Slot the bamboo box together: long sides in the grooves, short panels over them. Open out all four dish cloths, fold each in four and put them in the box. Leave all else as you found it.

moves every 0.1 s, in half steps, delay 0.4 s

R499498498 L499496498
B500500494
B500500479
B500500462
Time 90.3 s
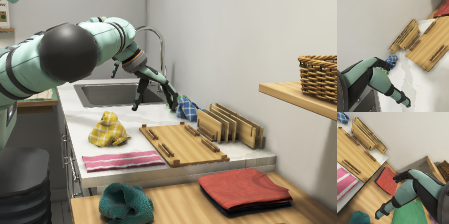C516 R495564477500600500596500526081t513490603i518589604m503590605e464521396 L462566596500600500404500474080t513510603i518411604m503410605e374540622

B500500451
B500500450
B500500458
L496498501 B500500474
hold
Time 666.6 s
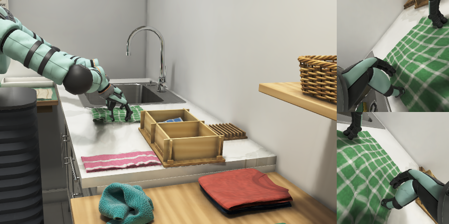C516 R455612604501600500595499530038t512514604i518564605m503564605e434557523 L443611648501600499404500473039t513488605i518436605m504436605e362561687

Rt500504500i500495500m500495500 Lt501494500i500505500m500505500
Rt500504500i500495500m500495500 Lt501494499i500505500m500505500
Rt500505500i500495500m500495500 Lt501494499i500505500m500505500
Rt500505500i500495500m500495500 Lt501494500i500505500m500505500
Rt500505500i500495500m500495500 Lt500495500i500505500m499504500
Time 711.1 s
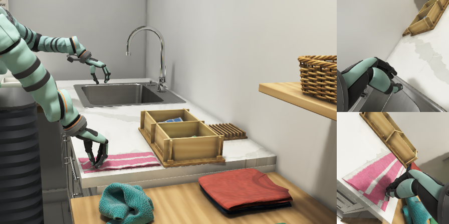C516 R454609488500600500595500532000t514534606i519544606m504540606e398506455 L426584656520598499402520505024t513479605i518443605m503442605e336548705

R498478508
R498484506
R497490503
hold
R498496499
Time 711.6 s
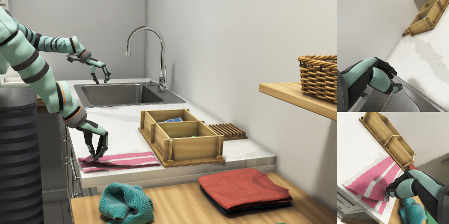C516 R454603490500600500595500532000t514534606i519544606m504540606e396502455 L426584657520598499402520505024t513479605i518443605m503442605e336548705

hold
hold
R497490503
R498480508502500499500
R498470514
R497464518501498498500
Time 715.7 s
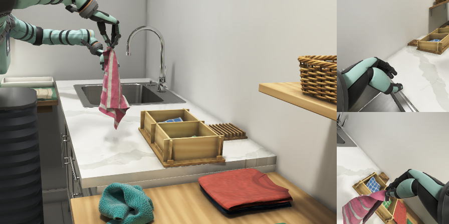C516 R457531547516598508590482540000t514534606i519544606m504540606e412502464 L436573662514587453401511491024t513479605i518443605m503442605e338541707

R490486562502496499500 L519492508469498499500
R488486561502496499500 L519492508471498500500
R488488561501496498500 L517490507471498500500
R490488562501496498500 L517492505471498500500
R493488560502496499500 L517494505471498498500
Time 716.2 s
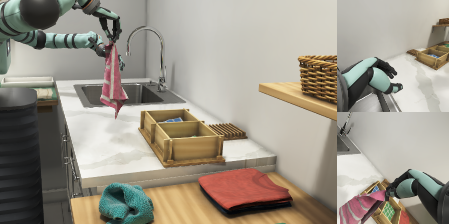C516 R455528566517598508588481543000t514534606i519544606m504540606e429506480 L442570664514570430401507486024t513479605i518443605m503442605e340547704

R494490557 L513496504475498499500
R498494549501498498500 L510498501480498498500
R503496547 L509498498482498497500
R503496545502496501500 L507498496482500497500
R503496545 L507498496484500497500
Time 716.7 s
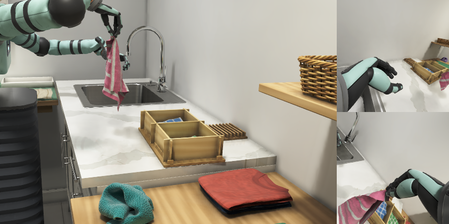C516 R453526583518598510586480546000t514534606i519544606m504540606e438504498 L447568666515547413401502484024t513479605i518443605m503442605e344554700

R506496543 L507500496484500497500
R504496543501498498500 L507500498484500497500
R503496545e509512548 L507500498484498497500
R503496545501498498500 L507498498484498499500
R503496545 L507498498482500497500
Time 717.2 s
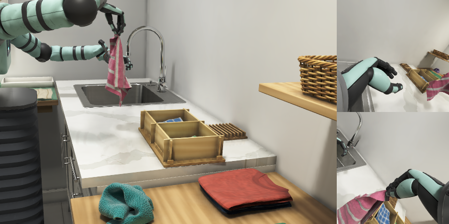C516 R455525597518598510585480548000t514534606i519544606m504540606e442505511 L450568665517531407401501483024t513479605i518443605m503442605e347560696

R503496545502498501500 L507498496482500497500
R504498543502496501500 L507500496484500497500
R502496534 L506498495488500499500e514518479
R502496521 L504498495492500500500
R500496508
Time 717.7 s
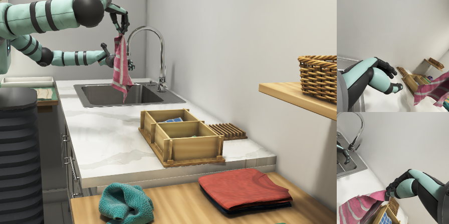C516 R457525610518598510585479549000t514534606i519544606m504540606e443506524 L452568665517515403402500483024t513479605i518443605m503442605e350565691

hold
R497498497
hold
hold
hold
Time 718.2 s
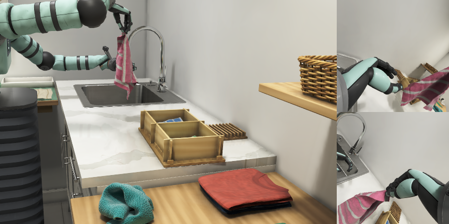C516 R458525618518598511584479550000t514534606i519544606m504540606e443506530 L454568665517506402402499483024t513479605i518443605m503442605e352568688

R499496496
R500496494
hold
hold
hold
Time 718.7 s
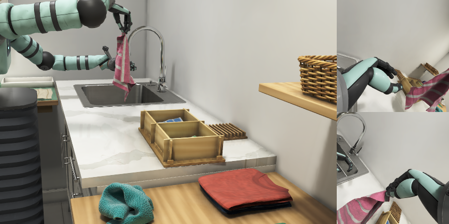C516 R458525618518598511584479550000t514534606i519544606m504540606e443506529 L454568665517507402402499482024t513479605i518443605m503442605e352568688

hold
hold
hold
hold
hold
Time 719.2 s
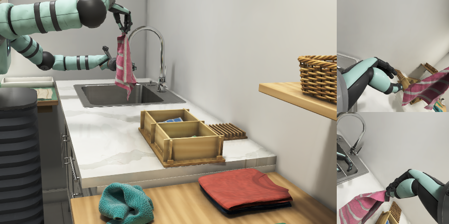C516 R458525617518598511584479550000t514534606i519544606m504540606e443506529 L454568665517507402402499482024t513479605i518443605m503442605e352568688

hold
hold
hold
hold
hold
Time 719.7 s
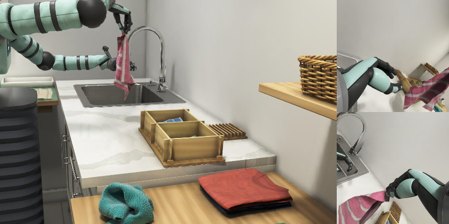C516 R458525617518598511584479550000t514534606i519544606m504540606e443506529 L454568665517507402402499482024t513479605i518443605m503442605e352568688

hold
hold
hold
hold
hold
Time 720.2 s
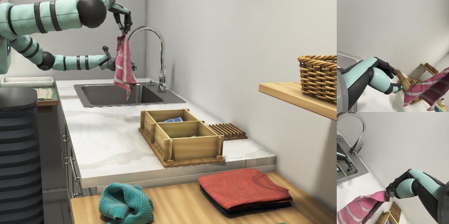C516 R458525617518598511584479550000t514534606i519544606m504540606e443506529 L454568665517507402402499482024t513479605i518443605m503442605e352568688

hold
hold
hold
hold
hold
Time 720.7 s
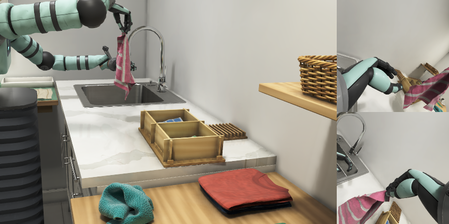C516 R458525617518598511584479550000t514534606i519544606m504540606e443506529 L454568665517507402402499482024t513479605i518443605m503442605e352568688

hold
hold
hold
hold
hold
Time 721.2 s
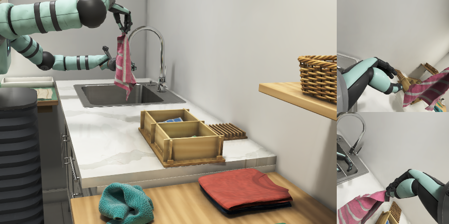C516 R458525617518598511584479550000t514534606i519544606m504540606e443506529 L454568665517507402402499482024t513479605i518443605m503442605e352568688

hold
hold
hold
hold
hold
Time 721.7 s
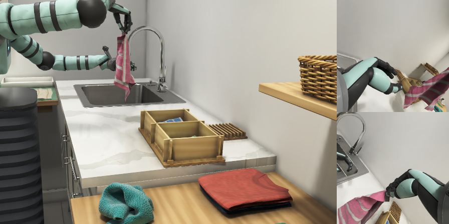C516 R458525617518598511584479550000t514534606i519544606m504540606e443506529 L454568665517507402402499482024t513479605i518443605m503442605e352568688

hold
hold
hold
hold
L496498486498504499500
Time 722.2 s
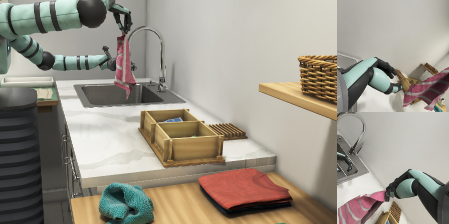C516 R458525617518598511584479550000t514534606i519544606m504540606e443506529 L454568665517507402402499482024t513479605i518443605m503442605e352568688

L494502471498510499500
L492506456498514499500
L489506445498518499500e515516477
L488508440498520499500e519520470
L489508438498520499500e521516473
L488508440498520499500
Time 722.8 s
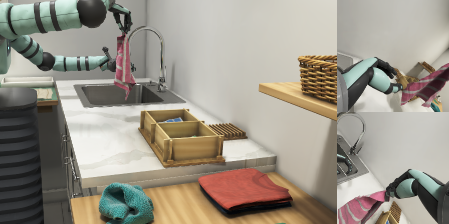C516 R458525617518598511584479550000t514534606i519544606m504540606e443506529 L453570660511505401401499489024t513479605i518443605m503442605e353569687

L490508443498520499500
L491504445498514499500
L492500448500508500500
L491498452
L492498456500502500500
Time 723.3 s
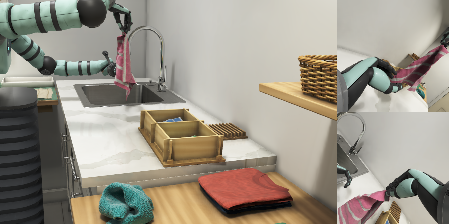C516 R458525617518598511584479550000t514534606i519544606m504540606e443506529 L449573644492503400400500508024t513479605i518443605m503442605e357573680

L494498463
L495496467
L496496472
L497496476
L496496480
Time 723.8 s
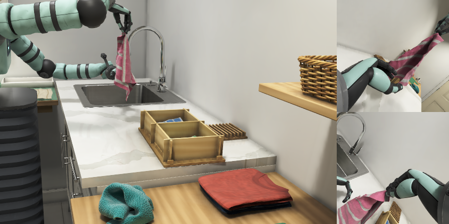C516 R458525617518598511584479550000t514534606i519544606m504540606e443506529 L447573631488503401401500512024t513479605i518443605m503442605e356576677

L496498484
hold
hold
L499496498
hold
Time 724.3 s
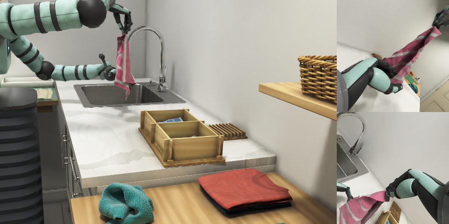C516 R458525617518598511584479550000t514534606i519544606m504540606e443506529 L447573625488503401401500512024t513479605i518443605m503442605e356577675

hold
hold
hold
L497498495
L498498493
L500498494
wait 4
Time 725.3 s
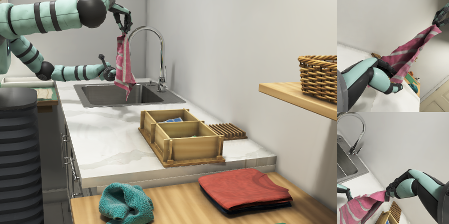C516 R458525617518598511584479550000t514534606i519544606m504540606e443506529 L447573624488503401401500512024t513479605i518443605m503442605e356578675

hold
Lt500494500i500504500m500505500
hold
Lt500494500i500505500m500505500
Lt500494500i500505500m500505500
Lt500495500i500505500m500505500
Lt500494500i500505500m500505500
Lt500494500i500505500m500505500
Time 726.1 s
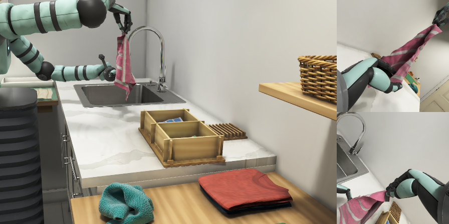C516 R458525617518598511584479550000t514534606i519544606m504540606e443506529 L447573624488503401401500512016t513475605i518446605m503446605e356578675

Lt500494500i500505500m500505500
Lt500494500i500505500m500505500
Lt500493499i500506499m500505500
Li500507499m500506500
Li499507498m500506499
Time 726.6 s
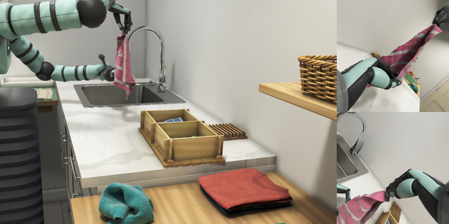C516 R458525617518598511584479550000t514534606i519544606m504540606e443506529 L447573624488503401401500512001t513467605i518453606m503454605e356578675

Lt500491498i499505499m500502499
Lt500486496i499507498m501503498
Lt501483494i499509496m501504497
hold
Lt501484495
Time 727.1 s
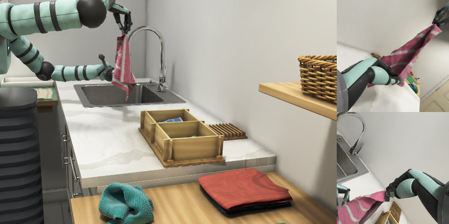C516 R458525617518598511584479550000t514534606i519544606m504540606e443506529 L447573624488503401401500512000t513466606i518456606m503459606e356578675

hold
hold
Li498511496
hold
hold
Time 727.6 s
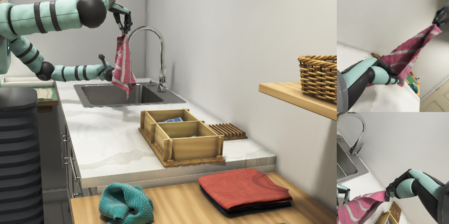C516 R458525617518598511584479550000t514534606i519544606m504540606e443506529 L447573624488503401401500512000t514463605i519454606m504459605e356578675

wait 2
R499496498 L498496499
R503498497 L501494504506498500500
R508500494 L503490509513496500500
R513500491500502500500 L506486514517494499500
R517500491501504498500 L508484521523490500500
R519502491 L508482523525490501500
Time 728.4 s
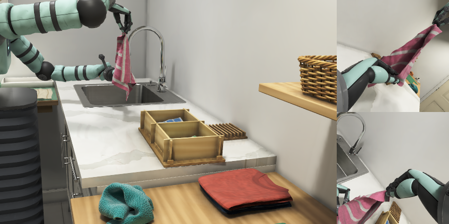C516 R459525617518598511584479550000t514534606i519544606m504540606e443507529 L447573625489505401401499511000t514463605i519454606m504460605e356577675

R519502491501502498500 L510480524525492499500
R520502489501504498500 L510482522525492499500
R520502489 L510482522525490499500
R519502491500504500500 L510482522527490500500
R519502491 L511478520525490501500
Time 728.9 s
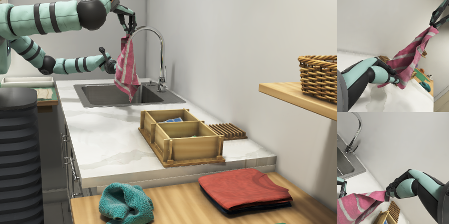C516 R464526615519598511585478548000t514534606i519544606m504540606e444508527 L450570631496525403400498503000t514463605i519454606m504460605e356570684

R519504493501502498500 L511478520525490501500
R519506493501504498500 L511478518527492500500
R519506493501504498500 L511478518527492500500
R517506492 L511478518525490499500
R517506492501502498500 L511478518525490499500
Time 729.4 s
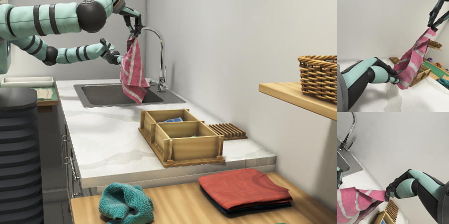C516 R470528613520598510586478546000t514534606i519544606m504540606e444510525 L454566637505548412400499494000t514463605i519454606m504460605e358559691

R519506493501504498500 L512478516525492501500
R518506495500504500500 L512478516525492501500
R516508494502504501500 L512478516525490499500
R516508496502504499500 L513476514525490499500
R516508496 L513476512527492502500
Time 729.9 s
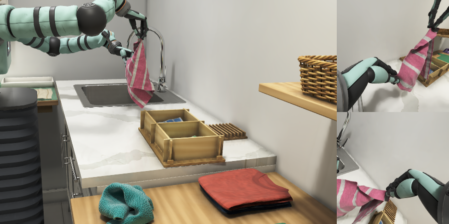C516 R476530612521597510587477543000t514534606i519544606m504540606e444512525 L458562643512568427401502485000t514463605i519454606m504460605e361549695

R516510496501502498500 L513476512527490502500
R516510496501504498500 L513476512525490499500
R516508496 L515476513525492499500
R515508498500502500500 L515476513525492499500
R515510500501504498500 L516476511525490499500
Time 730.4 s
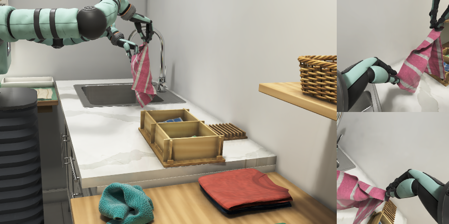C516 R481533611522597510588476540000t514534606i519544606m504540606e444515524 L463557649518583447403506477000t514463605i519454606m504460605e366539696

R515510500 L514476510527490502500
R515510500501502498500 L514474508527490502500
R515510500500504500500 L517474507525492499500
R512512501500504500500 L517474507525492499500
R512510501501502498500 L516476509525490499500
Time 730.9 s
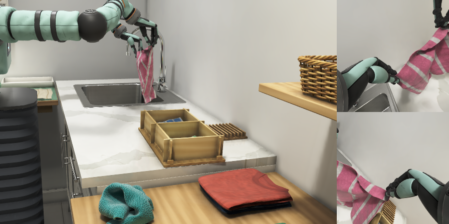C516 R486537611523597509589475537000t514534606i519544606m504540606e444517525 L468551653522593471405513472000t514463605i519454606m504460605e372532694

R514510502502502499500 L516476509525490499500
R512510503502504499500 L515476506525492499500
R510508501 L513480506521492500500
R506504500 L508484502515494500500
R502500501 L502490501508498500500
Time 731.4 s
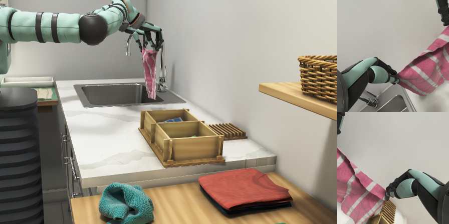C516 R491541612524597509590475535000t514534606i519544606m504540606e444519527 L473546657524597496408521468000t514463605i519454606m504461605e379525690

R498498499
hold
hold
hold
hold
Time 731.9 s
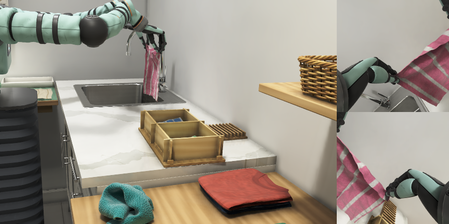C516 R493543612524597509591474533000t514534606i519544606m504540606e444520528 L476543658524597509409525467000t514463605i519454607m504461604e382522687

hold
hold
hold
hold
hold
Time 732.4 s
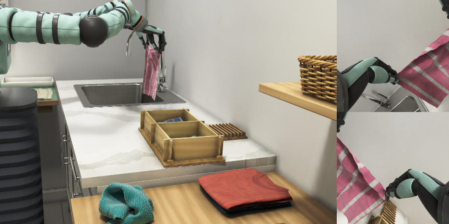C516 R493543612524597509591474533000t514534606i519544606m504540606e444520528 L475543658524597508409525467000t514463605i519454607m504461604e382522687

hold
hold
hold
hold
R502508501 L502508501
